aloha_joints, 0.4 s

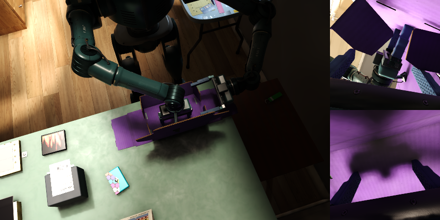R joints 104 4 -119 72 -67 69 -119, 506 4 318, 0 0 -100, -1 -100 0, 99. L joints 61 52 -72 88 -28 57 -80, 481 107 390, -3 -98 -21, 99 0 -15, 110. Torso joints 439. Base. Camera 854 -88 1259, -39 6 -92, 28 96 -6
[1.060, 0.909, -1.249, 1.540, -0.486, 1.003, -1.399, 1.00, 1.810, 0.069, -2.076, 1.265, -1.165, 1.201, -2.073, 0.90, 0.439, 0.000, 0.000, 0.000]

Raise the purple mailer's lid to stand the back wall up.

[1.096, 0.936, -1.287, 1.597, -0.591, 0.973, -1.380, 0.86, 1.790, 0.068, -2.083, 1.255, -1.169, 1.189, -2.078, 0.91, 0.438, 0.000, 0.000, 0.000]
